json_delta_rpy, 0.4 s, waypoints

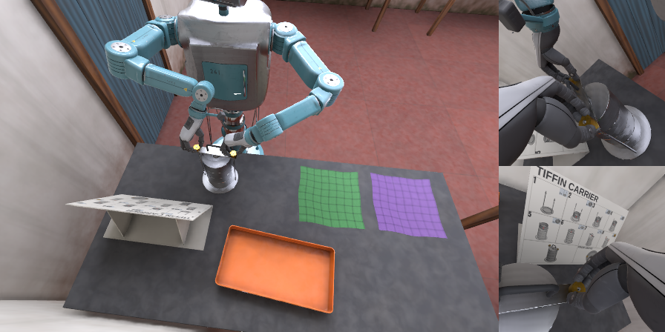R 487 -62 233, 1 11 -99, 72 -69 -6, 16, tips 16 30 124, 22 61 125, 4 62 125. L 495 86 233, -1 -10 -100, 3 99 -10, 16, tips 16 -32 123, 21 -63 125, 4 -64 125. Base. Camera 988 185 965, -51 -4 -86, -10 99 2

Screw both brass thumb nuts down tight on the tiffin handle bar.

{"right": {"position": {"x": -0.2, "y": -1.8, "z": -1.3}, "rotation": {"roll": -1.3, "pitch": 4.4, "yaw": -44.0}, "grip": 0.01, "thumb": {"thumb_x": 1.7, "thumb_y": 19.6, "thumb_z": -7.0}, "index": {"index_x": -0.8, "index_y": -8.6, "index_z": -2.8}, "middle": {"middle_x": -0.5, "middle_y": -5.1, "middle_z": -2.0}}, "left": {"position": {"x": -1.4, "y": 1.3, "z": -1.1}, "rotation": {"roll": 1.1, "pitch": -4.2, "yaw": -45.0}, "grip": 0.01, "thumb": {"thumb_x": -1.0, "thumb_y": -17.0, "thumb_z": -6.0}, "index": {"index_x": 0.2, "index_y": 12.4, "index_z": -4.4}, "middle": {"middle_x": 0.0, "middle_y": 8.0, "middle_z": -3.0}}}
